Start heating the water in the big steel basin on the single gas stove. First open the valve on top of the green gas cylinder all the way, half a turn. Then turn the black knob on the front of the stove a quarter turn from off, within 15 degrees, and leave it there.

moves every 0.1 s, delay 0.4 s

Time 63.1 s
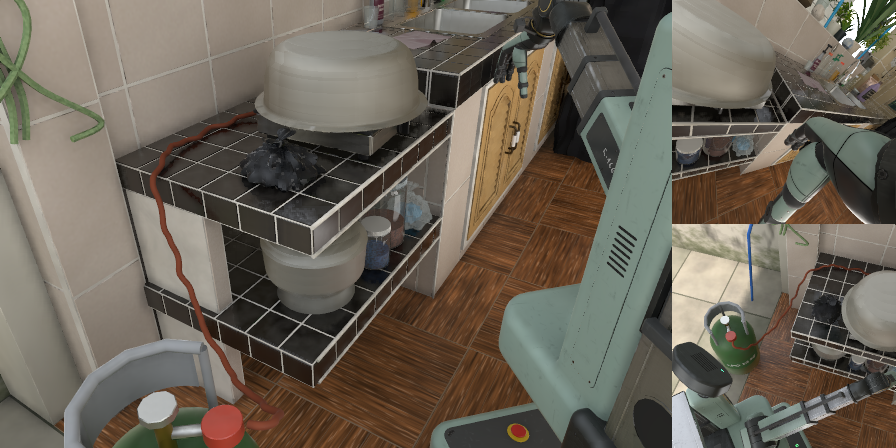C532 R600597555500600500478500597096t515488623i521606624m504606625r487607622e612557507

hold
R494501494r500497500
R484503483499501500500t500507502i500496501m500498500r500495500
R469507468498502500500t500501501i500499501r500499500
R456510454498502499500t500504501i500496501m500495500r500498500
R447512444498502500500t500503500i500496500m500495500r500497500
R443513439498502500500t500504501i500498500m500499500r500495500
R442514438498502500500t500513503i500498501m500498501
R442514439498502500500t500499500i500506498m500498500r500499500
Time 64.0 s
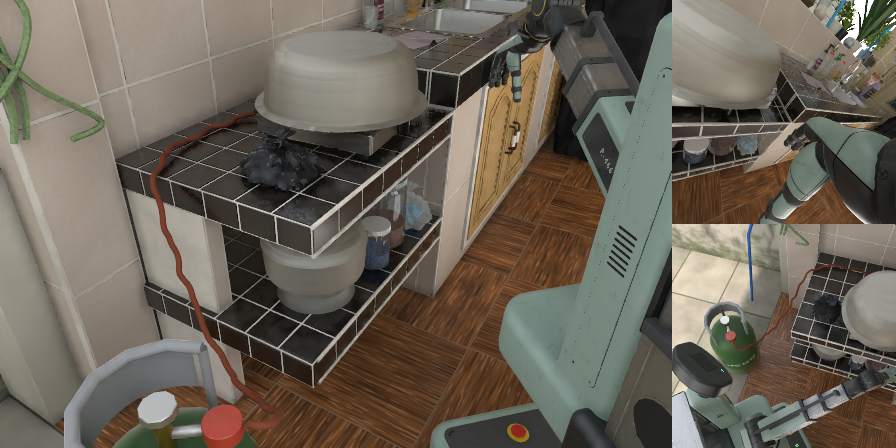C532 R594598549500600499479501598096t515491624i521604625m504605625r487604622e608558503

R442514439t500500499i500503498m500495500r500498500
R442513439498501500500i500500498r500498500
R442514438498501500500t500501499i500496500m500497500r500497500
R442514439498502501500t500505501m500498500r500497500
R442514439498502501500t500514501i500493501m500495500
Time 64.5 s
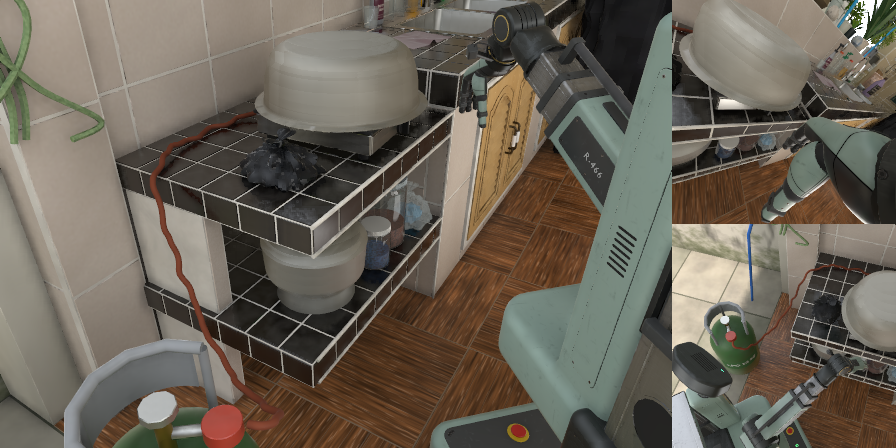C532 R571604524501600497482503598086t515498626i521599626m504600626r488599622e589564481

R442513439t499500500i501500500m500501500
R442513438498501500500t500505500i500497500m500499500r500498500
R441513438497501500500t500495499i500501500m500499500
R441513439m500499500r500498500
R441513439497501501500t500506500i500496500m500497500
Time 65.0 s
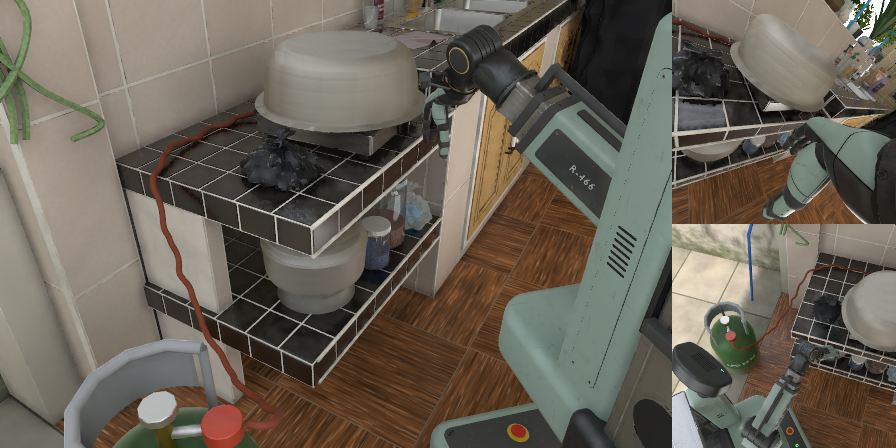C532 R546610498501600496485505599073t515505626i521593626m504594625r488595622e571569460

R441513439498501501500t500499500i500500499m500499500
R441513438498502501500t500501500i500501500
R441512439498502500500t500496500i500501500m500499500
R441512439497501500500t500498499i500499500
R441512439497501500500
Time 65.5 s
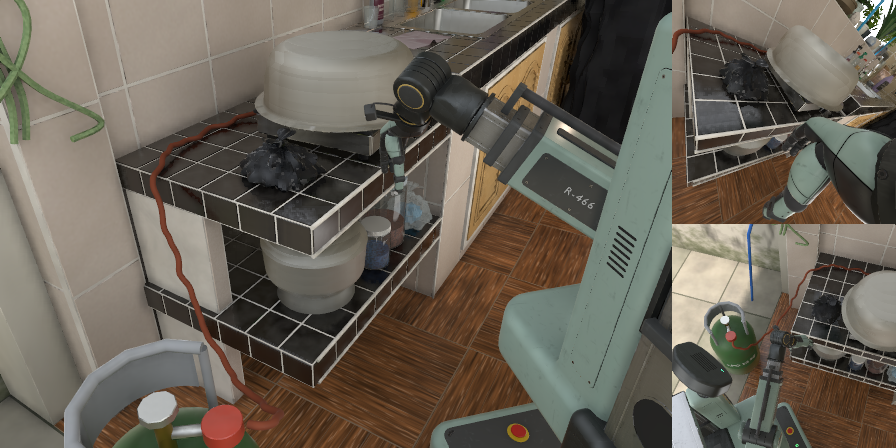C532 R522616473502600494487506599072t515505625i521591626m504593625r488593622e552573441

R441512438497501500500
R440512438
R440512439497501500500
R440511439497501501500
R441511439497502501500
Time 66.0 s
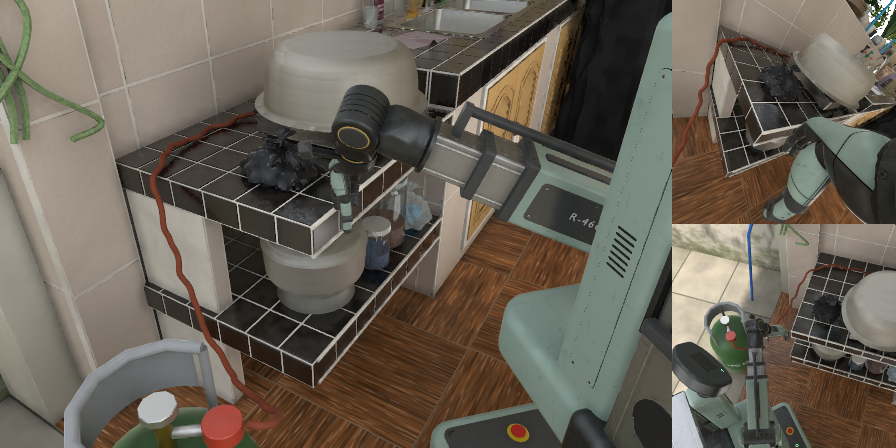C532 R500620450502600492489508599075t515502624i521592626m504592625r488593622e530576423

R441511438
R442511439498502500500
R442511439
R442510439498501500500
R443511440498501500500
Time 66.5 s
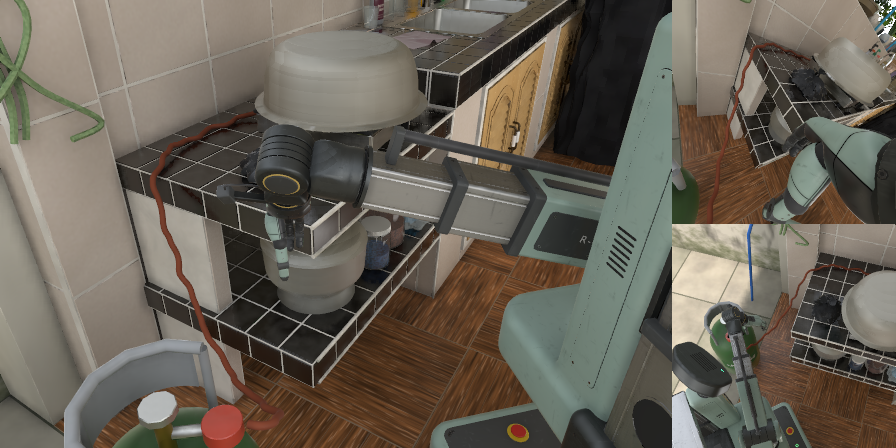C532 R473626422501599490491510599075t515502624i521592625m504592625r488593622e506578403

R446510443498502500500
R453511450
R460510458498501501500
R469510468
R478509477
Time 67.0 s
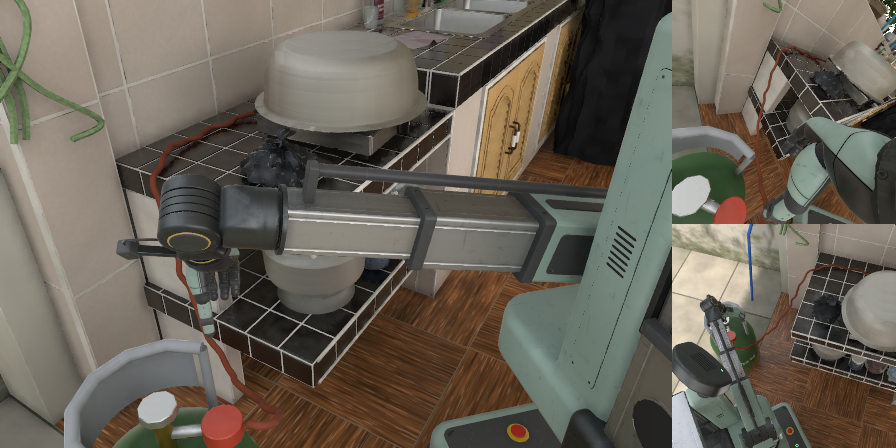C532 R449631396501599488493512599075t515502624i521592625m504592625r488593622e481581382

R486508486
R493505493
hold
hold
hold
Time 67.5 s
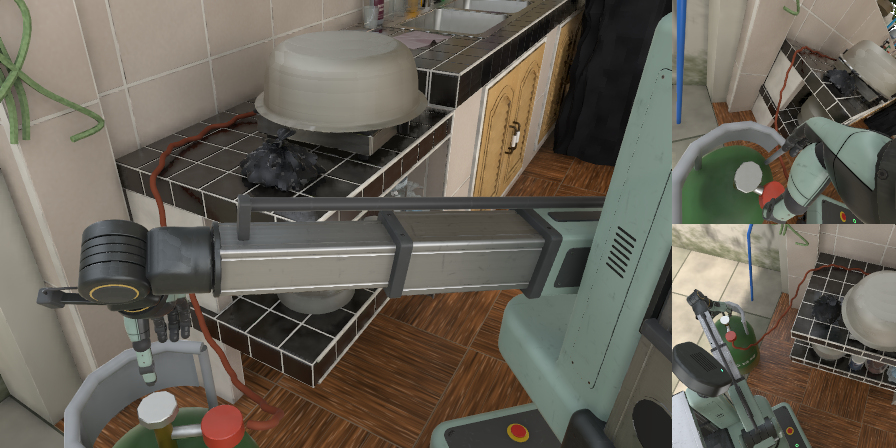C532 R434636381501599487495513599075t515502624i521592625m504592625r488593622e464584367

hold
hold
hold
R501498502
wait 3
R500501502
R496515504
R491531506
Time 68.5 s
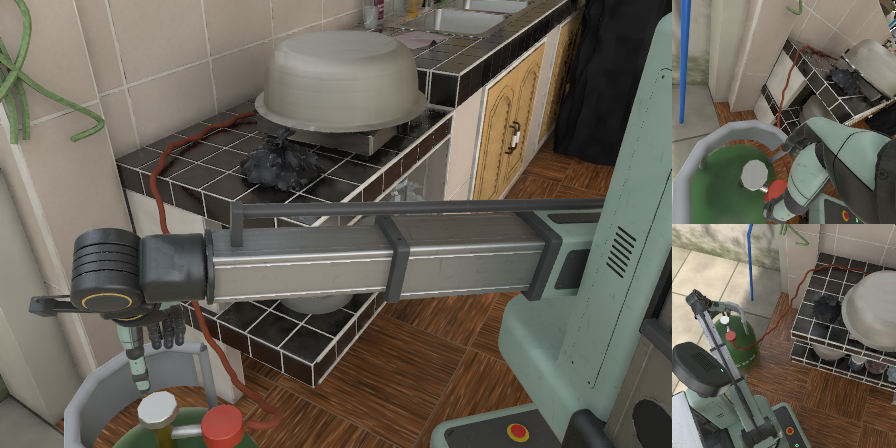C532 R433637379501599486494514599075t515502624i521592625m504592625r488593622e462586366

R489544508
R489548508
R492546506
R495540504
R498533502
R500525502t500503500i500499500m500498500r500498500
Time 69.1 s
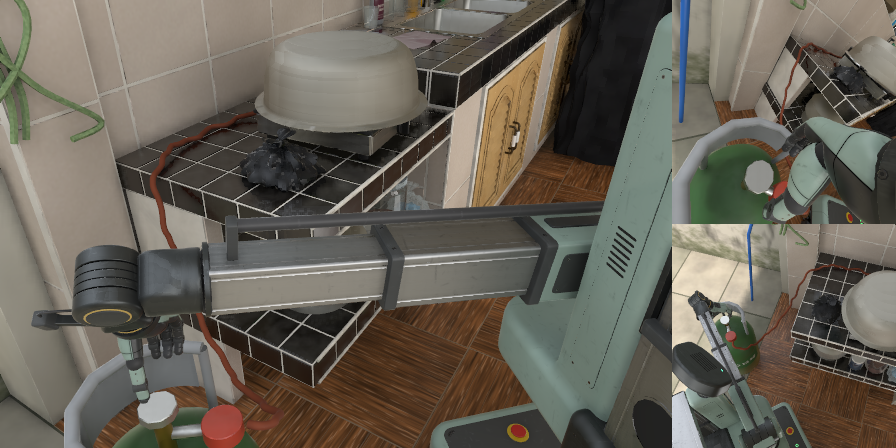C532 R431645381501599487494514599075t515502624i521592625m504592625r488593622e460593367

R500517501t500507500i500495500m500495500r500495500
R500511501r500495500
R500506501t500506500i500495500m500495500r500495500
Rt500505500i500495500m500495500r500495500
Rt500505500i500495500m500495500r500495500
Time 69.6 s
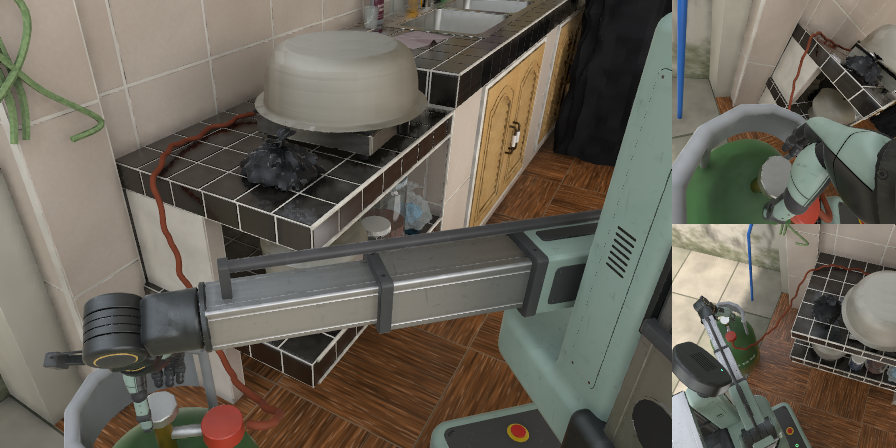C532 R429661382501599486494514599074t515502624i521591625m504591625r488592622e458607368

R501499501t500500501i500495500m500495500r500495500
Ri500495500m500495500r500495500
Ri500495500m500495500r500495500
Rt500499500i500500499m500499500r500495500
Rt501514499i500494499m500497499r500496500
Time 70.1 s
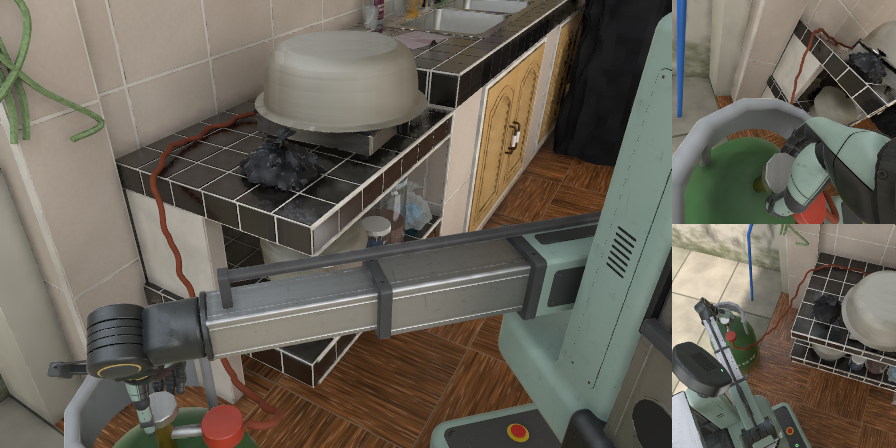C532 R428665382501599486495514599059t515509624i521583625m504583626r488584622e458610368

Rt502529495i500486498m500493498
Rt503538492i499479497m500489497
Rt502536492i499479496m500488497
Rt502537491i499476495m500485497r500497500
Rr500496500
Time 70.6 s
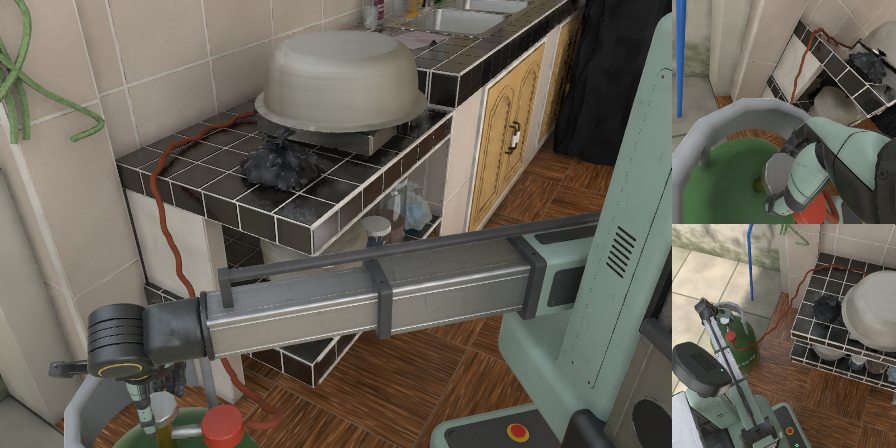C532 R429665382501599486494514599056t515509625i521580625m504580626r488577622e458610368

hold
R500499501499496500500t502538490
R500499501499488500500
R500499500499476500500
R500499500499464500500
R500499499500456500500
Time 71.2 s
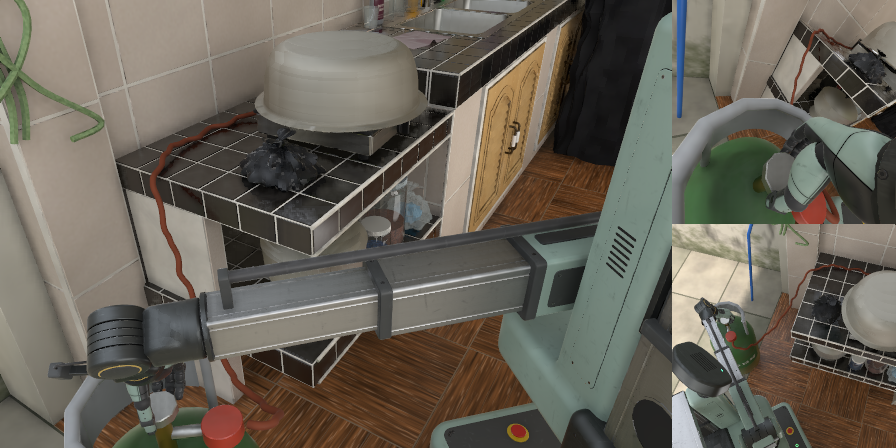C532 R428665382501599487494513599052t515511625i521578625m504579625r488573622e458610368

R500499499500452500500
R500499498499450500500
R500499498499450500500
R501499498499450500500t499537490
R501499498499450500500
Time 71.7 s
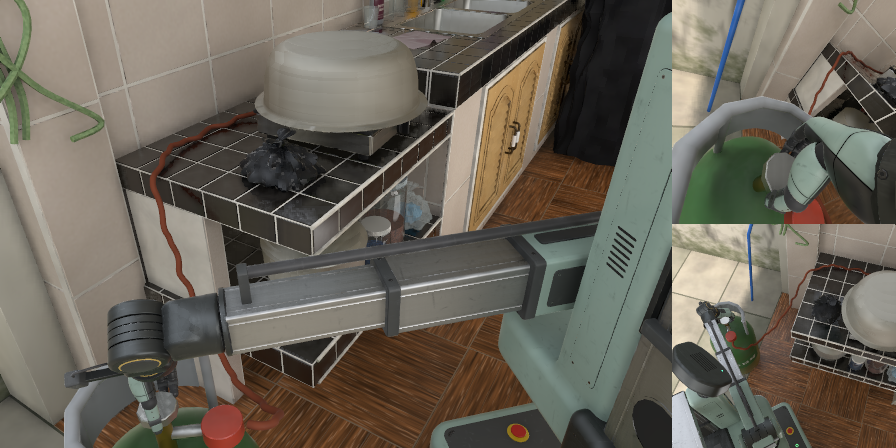C532 R428665382506599488461514591052t517511625i521579625m503579625r488572622e464610370

R502499498499450500500
R502499498499450500500
R503499498499450500500
R503499498499450499500
R503499498499449499500
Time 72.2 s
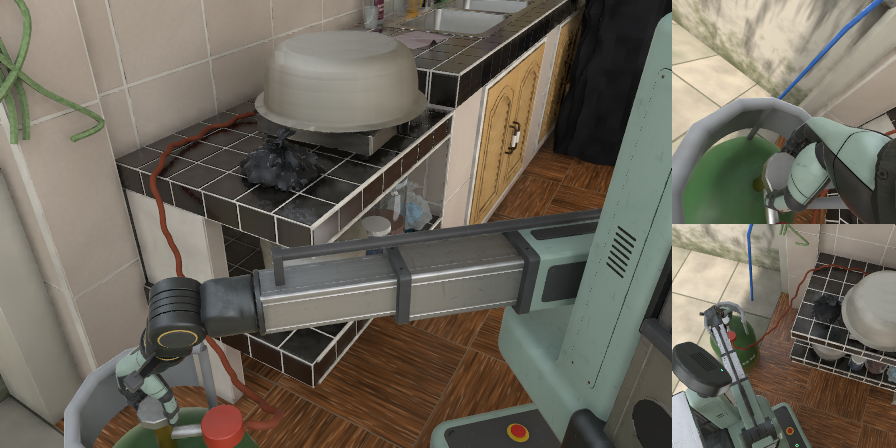C532 R428665382512599494415514551052t516512625i521579625m503579626r488572622e473610380

R504499499499449499500
R504499499499449499500
R504499500499450499500m502484496r500494499
R504499500499450498500
R504499500500450498500
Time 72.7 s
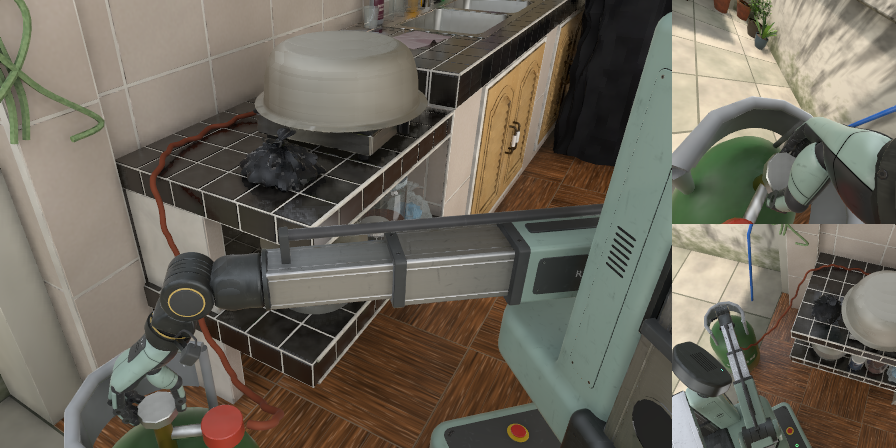C532 R429665381513599505404514476052t515512624i521579625m503580626r488572622e473610391

R505499500500449498500t501537491r500501500
R505499501500449498500r500503500
R505499501500452498500
R504499502500458499500r501497499
R503498502500466499500
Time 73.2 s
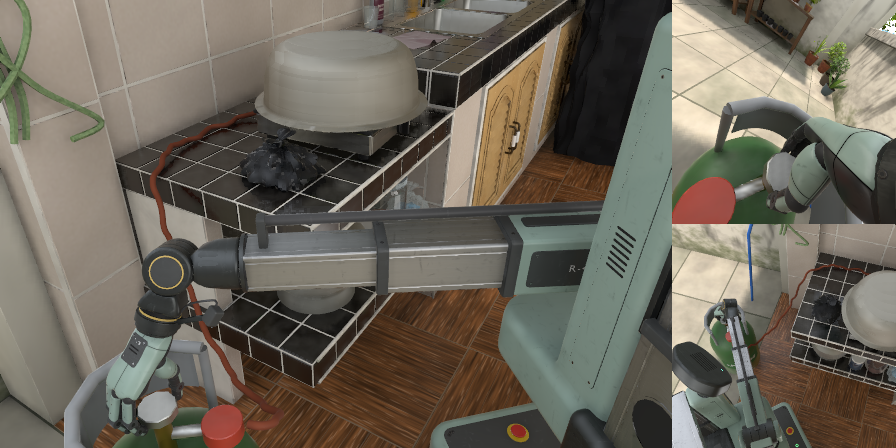C532 R429665381507599511437513424052t514512624i521579625m504580626r487570621e464610401

R503498502501474499500
R503499501501483499500t504537491r500496499
R503499501
Rt500538490m501486496r500499500
R503499501501498499500
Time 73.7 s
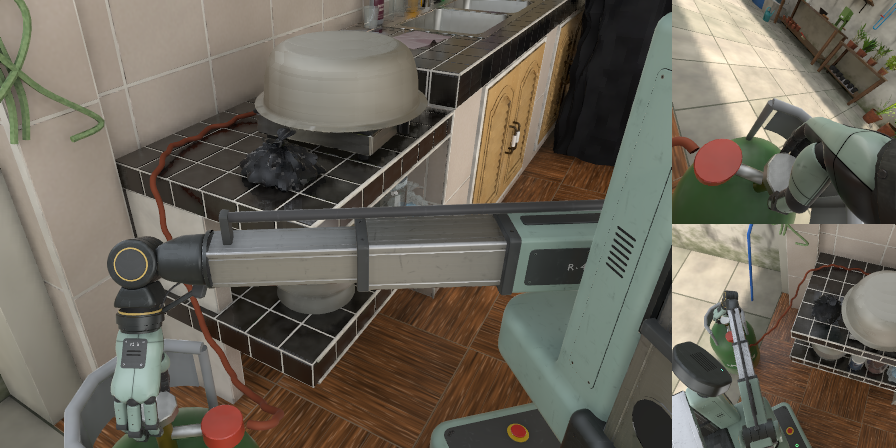C532 R430665381498599513502513401052t513512624i521578625m504580626r488571621e452610403

hold
Rt498538490r501500500
R501499501500500500500
hold
Rt497538490r500498500
hold
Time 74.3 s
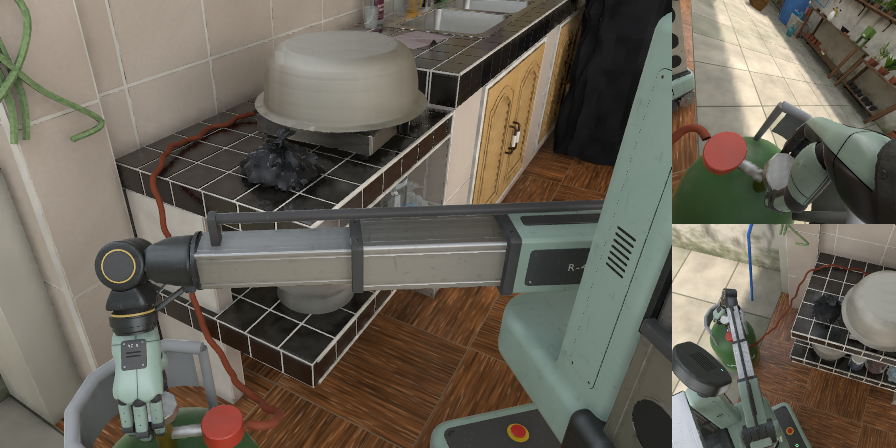C532 R430665381497599513516513402052t517511625i520578625m504578625r487570621e449610402

R500499501500500500500
hold
Rt496538490r500499500
hold
Rt498536492i500478495
Rt497518498i500489499m501493499r500499500
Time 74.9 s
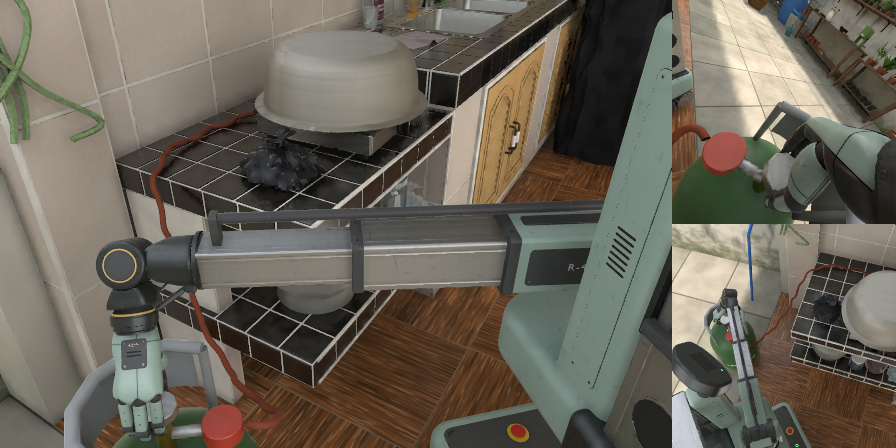C532 R430665381497599512515513402052t517511624i521578625m504579625r488571621e449610402

Rt500499500i499500500m500499500r501500500
R501499501i500501500m500501500r500501500
hold
Rt499500500i500501500m500501500r500502500
Rt500499500i500501500m500501500r500502500
Rt499495500i500505500m500505500r500506500
Rt499494499i500509500m500509499r500512500
Rt499495500r500514500
Rt499499500i500504500m500504500r500511500
hold
Rt499500500m500501500r500503500
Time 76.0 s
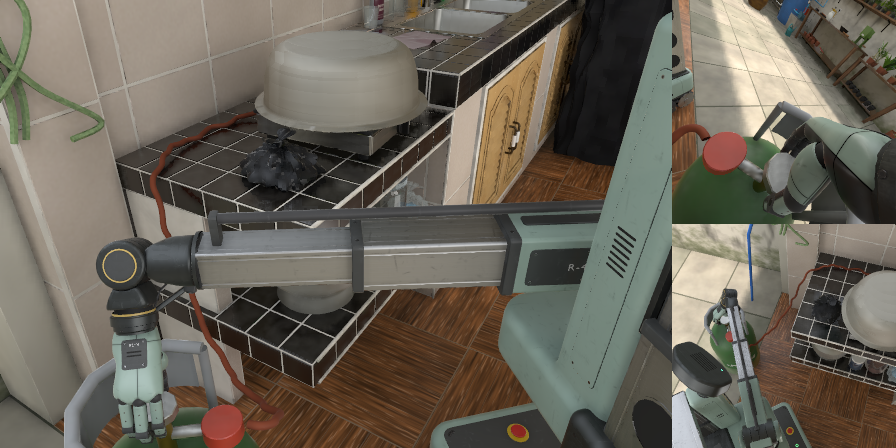C532 R430665381497599513515513402062t517506625i521583625m504583626r488576622e449610402

R501493501501499499500t499497500i500504500m500504500r500506500
R503483502t500493500i500507500m500507500r500508500
R511468509500505499500t500490500i500510500m500510500r500510500
R522453519499514499500t500489499m500511500r500511500
R535449533497524499500t500491499i500509499m500510500r500510500
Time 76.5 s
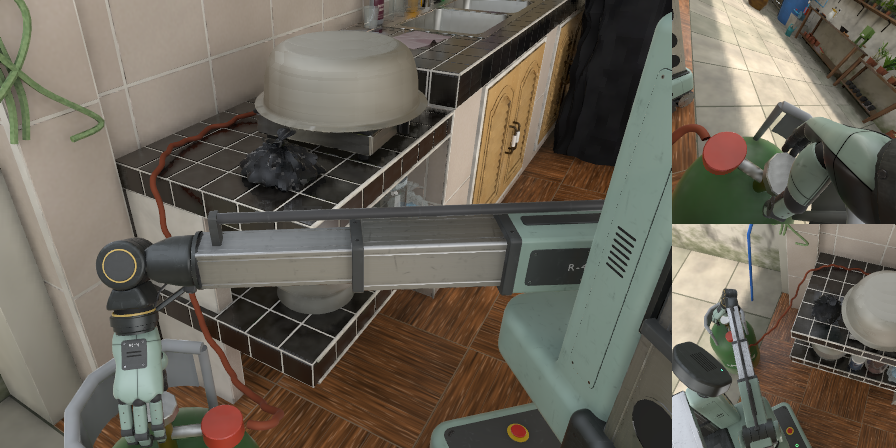C532 R430665381497599513515513402071t515503624i521590625m504590625r487589622e449610402

R546454544496532499500
R553466552495535499500
R557477556494536500500
R558484559494534500500
R559489560494532501500
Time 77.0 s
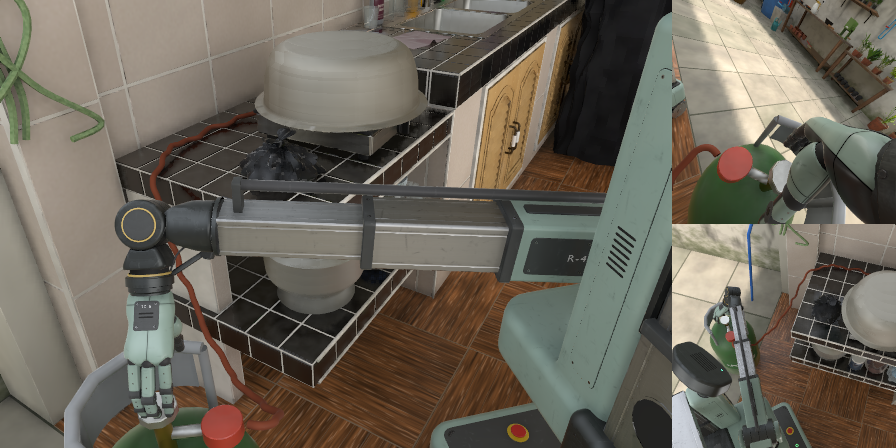C532 R437650388500599512499512401096t515490623i521604625m504605626r487605622e456599407

R559491561494530501500
R559492562495529502500
R559494562495528502500
R559495562495526503500
R559496562495524503500
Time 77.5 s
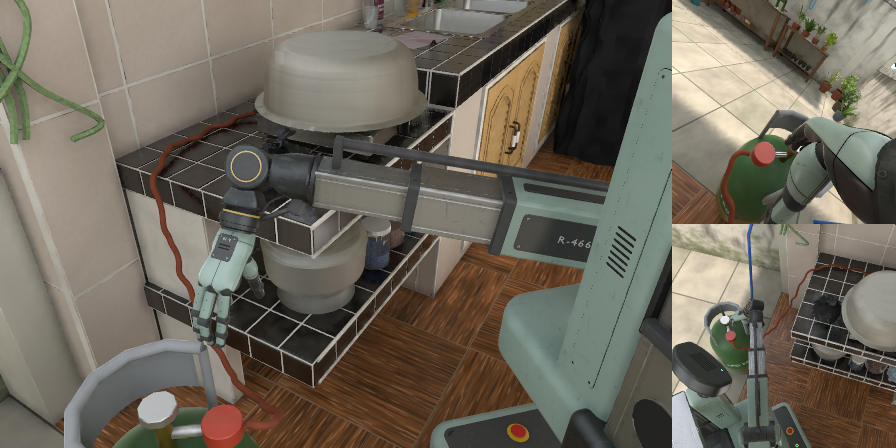C532 R461642411504600502452504412096t515488623i521606624m504606625r487607622e490593429

R558496562495523504500
R558496563496522504500
R558497563496521504500
R558497564497520504500
R558497564497519505500
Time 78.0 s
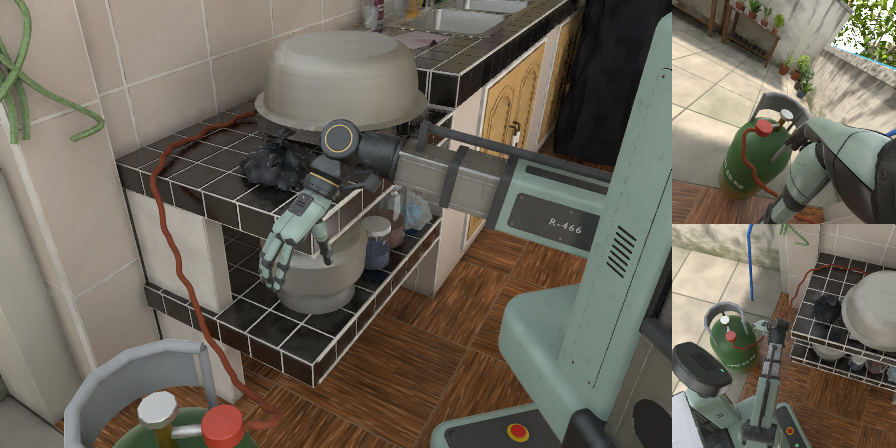C532 R485639436499600493423495437096t515488623i521606624m504606625r487607622e524593447

R557497564497519505500
R557497564497518505500
R557498564497517505500
R557498564498516505500
R557498564498516506500
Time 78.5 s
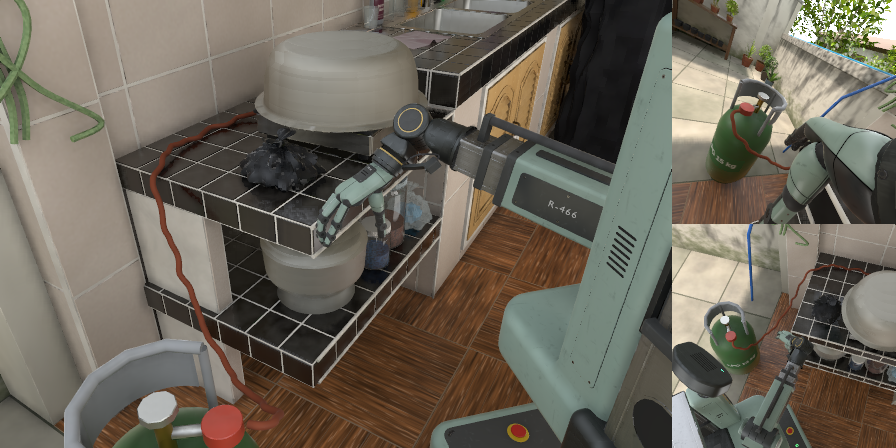C532 R508638461489599488408485463096t515488623i521606624m504606625r487607622e553595463

R556498564498516506500
R556498564498515506500
R556498565499515506500
R557499565499515506500
R557499565499515506500
